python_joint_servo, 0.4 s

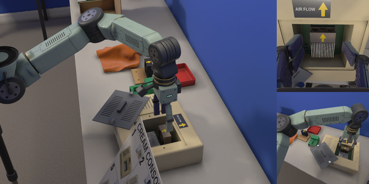R joints -16 112 85 84 69 97 108, 706 -267 904, 0 0 -100, 3 -100 0, 75. Torso joints 541. Camera 436 -1158 1706, 17 78 -60, 97 -24 -4
arm.servo_j([-0.277, 1.950, 1.485, 1.470, 1.203, 1.688, 1.882])
arm.gripper.move(0.075)
torso.move(0.541)

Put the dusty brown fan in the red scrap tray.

arm.servo_j([-0.288, 1.913, 1.512, 1.513, 1.235, 1.645, 1.865])
